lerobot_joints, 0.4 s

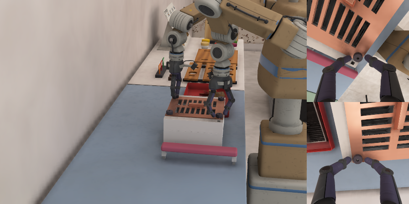R joints 98 -2 -112 65 -73 16 76, 446 -96 921, 0 0 -100, 13 99 0, 33, tips 0 -25 146, 0 25 147. L joints 117 -3 -124 123 -47 5 -117, 259 92 921, 0 0 -100, -84 -54 0, 33, tips 0 25 146, 0 -24 147. Torso joints 535. Base. Camera 226 1775 1576, 16 -93 -35, -99 -17 0
{"right_j1.pos": 98.5, "right_j2.pos": -1.6, "right_j3.pos": -112.3, "right_j4.pos": 65.5, "right_j5.pos": -72.5, "right_j6.pos": 16.1, "right_j7.pos": 75.7, "right_grip.pos": 26, "right_thumb_x.pos": 0.0, "right_thumb_y.pos": -25.1, "right_thumb_z.pos": 145.9, "right_index_x.pos": 0.0, "right_index_y.pos": 24.8, "right_index_z.pos": 147.0, "left_j1.pos": 116.7, "left_j2.pos": -3.4, "left_j3.pos": -123.9, "left_j4.pos": 123.2, "left_j5.pos": -47.3, "left_j6.pos": 4.6, "left_j7.pos": -116.8, "left_grip.pos": 26, "left_thumb_x.pos": 0.0, "left_thumb_y.pos": 25.3, "left_thumb_z.pos": 146.4, "left_index_x.pos": 0.0, "left_index_y.pos": -24.2, "left_index_z.pos": 146.8, "t1.pos": 534.6, "forward.pos": 0.0, "left.pos": 0.0, "turn_left.pos": 0.0}

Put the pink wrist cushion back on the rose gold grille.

{"right_j1.pos": 104.4, "right_j2.pos": -0.8, "right_j3.pos": -116.6, "right_j4.pos": 69.6, "right_j5.pos": -69.3, "right_j6.pos": 21.8, "right_j7.pos": 69.4, "right_grip.pos": 46, "right_thumb_x.pos": 0.0, "right_thumb_y.pos": -43.1, "right_thumb_z.pos": 145.9, "right_index_x.pos": 0.0, "right_index_y.pos": 41.8, "right_index_z.pos": 147.0, "left_j1.pos": 120.3, "left_j2.pos": 1.0, "left_j3.pos": -122.7, "left_j4.pos": 125.6, "left_j5.pos": -48.1, "left_j6.pos": 7.6, "left_j7.pos": -114.4, "left_grip.pos": 39, "left_thumb_x.pos": 0.0, "left_thumb_y.pos": 35.3, "left_thumb_z.pos": 146.4, "left_index_x.pos": 0.0, "left_index_y.pos": -35.3, "left_index_z.pos": 146.8, "t1.pos": 534.8, "forward.pos": -0.1, "left.pos": 0.0, "turn_left.pos": 0.0}
